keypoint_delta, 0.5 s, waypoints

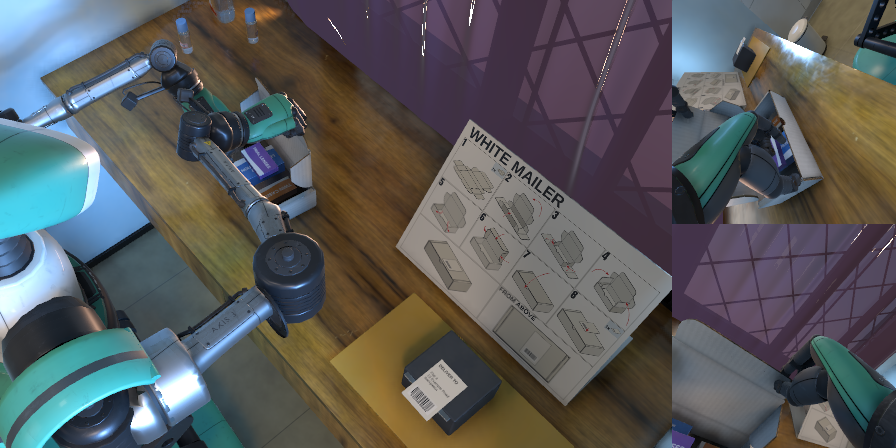R -75 983 857, 44 85 28, 72 -52 45, 0, tips 15 41 124, 16 53 126, 7 44 66, -10 40 58, -21 40 53. L -233 1116 914, 21 97 15, -56 -1 83, 32, tips 14 -14 124, 15 -79 126, 6 -44 74, -10 -40 66, -21 -39 59. Base. Camera 1185, 0 84 55, 100 0 0

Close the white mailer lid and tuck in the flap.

R472554484563444537554433531t503525489i505473487m500501497r499501498l500502498 L501507502502500493497499500t503499501i500500500m500500500r500500499l500500500 B500500500
